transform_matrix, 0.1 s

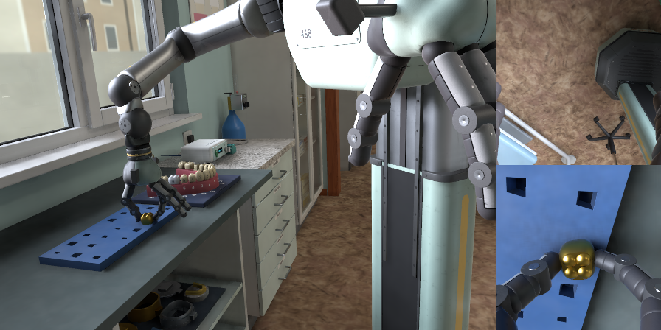R 426 -363 39, 1 0 -100, -86 51 -1, 24, tips 0 -23 145, 23 100 131, 0 19 146, -23 99 132. L 353 433 312, 0 0 -100, 0 -100 0, 126, tips 0 76 145, 23 -74 147, 0 -74 147, -23 -74 147. Base. Camera 613 668 403, -41 -88 -24, -90 43 -7
right matrix: -0.510 -0.860 0.006 0.426 -0.860 0.510 -0.002 -0.363 -0.001 -0.006 -1.000 0.039; gripper: 0.024; thumb: 0.000 -0.023 0.145; index: 0.023 0.100 0.131; middle: 0.000 0.019 0.146; ring: -0.023 0.099 0.132
left matrix: 1.000 0.000 -0.002 0.353 0.000 -1.000 -0.001 0.433 -0.002 0.001 -1.000 0.312; gripper: 0.126; thumb: 0.000 0.076 0.145; index: 0.023 -0.074 0.147; middle: 0.000 -0.074 0.147; ring: -0.023 -0.074 0.147
base: 0.000 0.000 0.000

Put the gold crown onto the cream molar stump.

right matrix: -0.510 -0.860 0.006 0.426 -0.860 0.510 -0.002 -0.364 -0.001 -0.006 -1.000 0.045; gripper: 0.009; thumb: 0.000 -0.015 0.142; index: 0.023 0.094 0.136; middle: 0.000 0.008 0.142; ring: -0.023 0.093 0.137
